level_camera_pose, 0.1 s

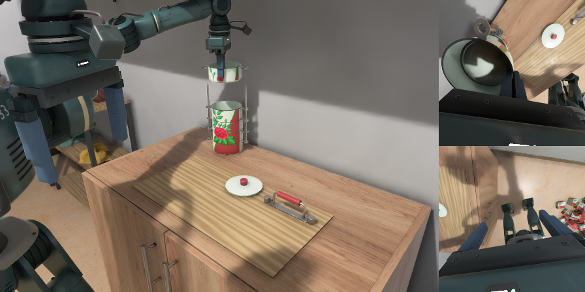R -171 170 361, 0 100 0, -41 0 -91, 110. L -2 239 1059, 0 100 0, -24 0 -97, 4. Base. Camera 553, -1 43 90, 100 3 0
R457543340500600500459500409110 L500560515500600500476500403004 B500500500

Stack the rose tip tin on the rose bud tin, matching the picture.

R457542340 L500559518500600501474501404000
